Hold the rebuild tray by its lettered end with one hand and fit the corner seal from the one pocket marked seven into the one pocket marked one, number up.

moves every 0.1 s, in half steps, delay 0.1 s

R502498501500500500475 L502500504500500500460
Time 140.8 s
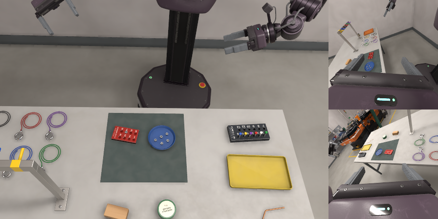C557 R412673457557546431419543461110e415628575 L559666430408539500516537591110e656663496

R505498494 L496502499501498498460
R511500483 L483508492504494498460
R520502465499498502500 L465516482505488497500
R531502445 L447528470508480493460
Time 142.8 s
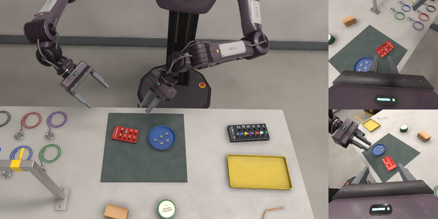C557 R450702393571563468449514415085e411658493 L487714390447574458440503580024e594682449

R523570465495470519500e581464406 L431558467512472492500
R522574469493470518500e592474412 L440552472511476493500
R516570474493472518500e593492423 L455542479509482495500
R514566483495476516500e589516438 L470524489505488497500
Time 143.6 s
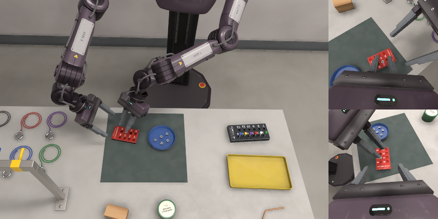C557 R456729382564576489483500401085e443654465 L470729380463582456423500564024e562677450

R502502507
L500498503500500500500
R503500505
L503498503
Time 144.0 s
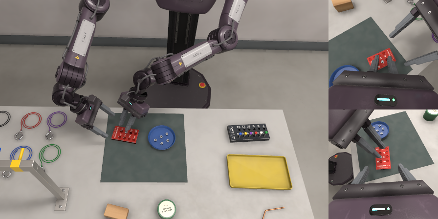C557 R456729382564576489483500401085e443654465 L469729380463582456423500564024e562677450

hold
hold
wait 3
R505494509 L505496504
R507494513 L506496505
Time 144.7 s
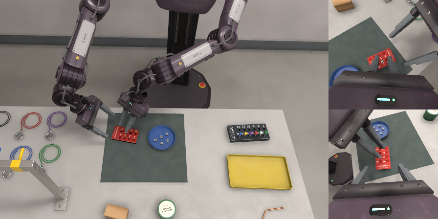C557 R456729382564576489483500401085e443654465 L469729380463582456423500564024e562677450

hold
hold
hold
R509508505 L503506503
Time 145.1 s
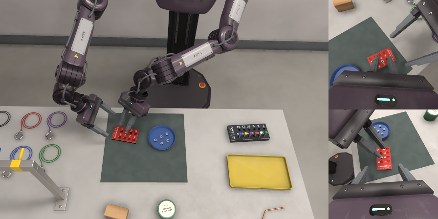C557 R457729383564576489483500402085e441653466 L470729381463582456423500564024e563677450

R515520504 L503514503
R517532504 L503520503
R519538502 L502522504
R517536504502500501500 L502522504
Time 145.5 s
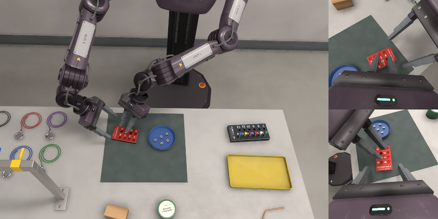C557 R458733382564576489483500401085e443656465 L470732381463582456423500564024e563678450

R515528504 L503518503
R513522503 L503510503
R510518503
R508510506
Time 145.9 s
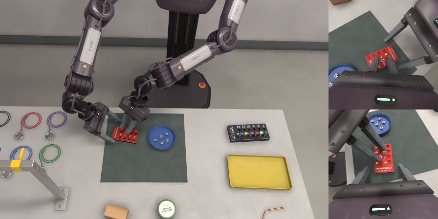C557 R461741382563577490483501401085e447662464 L470737381463582456423500564024e562679451

hold
hold
R505496507499500502460
Re513508497
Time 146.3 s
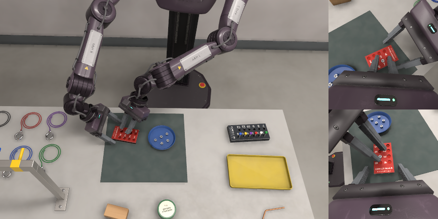C557 R462743382563577490483501401085e447663464 L470737381463582456423500564024e562679451

R502496507
hold
hold
hold
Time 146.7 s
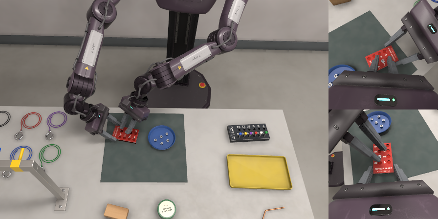C557 R462742382563577489483500401060e448663464 L470737381463582456423500564024e562679451

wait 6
L502504504
L502510504500502500500
L503512505
L505510504
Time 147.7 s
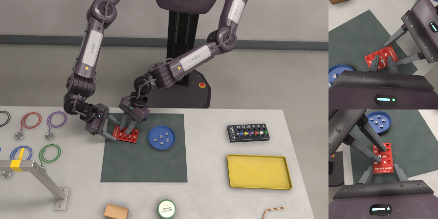C557 R462742382563577489483500401059e448663464 L469738381463582456424500565024e562679451

L503508503
L503506503
hold
L503500503
